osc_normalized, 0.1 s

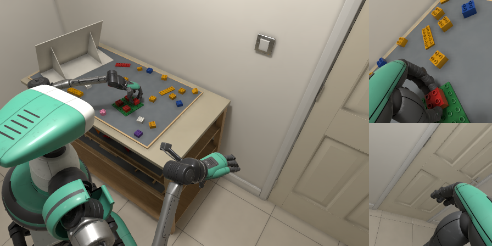R 469 -356 330, 27 0 -96, 96 1 27, 96, tips 15 -12 123, 21 106 124, 4 106 125, -13 107 122, -28 104 102. L 547 387 50, 0 0 -100, -98 -20 0, 26, tips 15 -26 124, 23 -67 125, 6 -67 125, -10 -43 56, -22 -42 51. Base. Camera 100 -685 1071, 41 55 -73, 82 -57 2

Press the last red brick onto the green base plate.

[0.000, 0.000, 0.000, 0.000, 0.000, 0.000, -1.00, 0.000, 0.000, 0.000, 0.000, 0.000, 0.000, 0.000, 0.000, 0.000, 0.000, 0.000, 0.000, 0.000, 0.000, 0.000, -0.002, 0.002, -0.014, 0.000, 0.000, 0.000, 0.77, 0.000, 0.000, 0.000, 0.000, 0.000, 0.000, 0.000, 0.000, 0.000, 0.000, 0.000, 0.000, 0.000, 0.000, 0.000, 0.000, 0.000, 0.000]
